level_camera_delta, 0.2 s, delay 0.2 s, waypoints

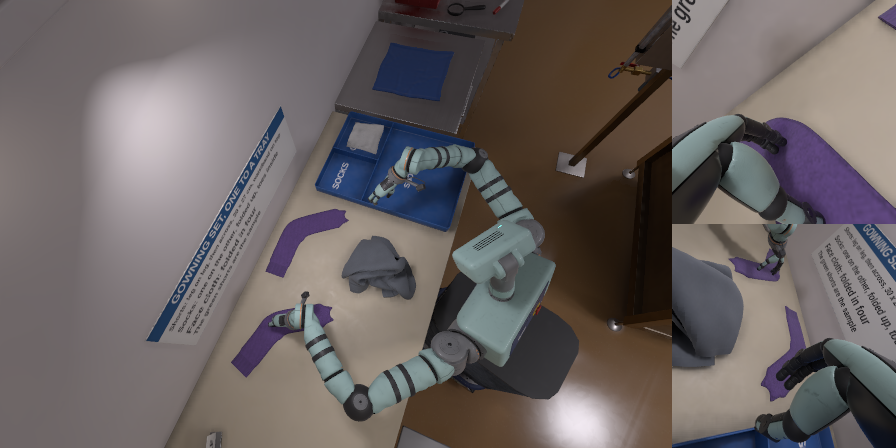R 66 1040 528, -4 100 8, -90 0 -43, 39, tips 12 14 104, 18 65 105, 3 65 106. L -298 1200 125, -1 100 0, 100 1 10, 75, tips 13 4 104, 18 -83 105, 4 -84 105. Base. Camera 1213, -9 92 39, 100 10 0

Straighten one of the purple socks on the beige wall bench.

R500500499500500500499t500500500i500500500m500499500 L518502490500498499499t500499500i499500499m500503500 B500501500
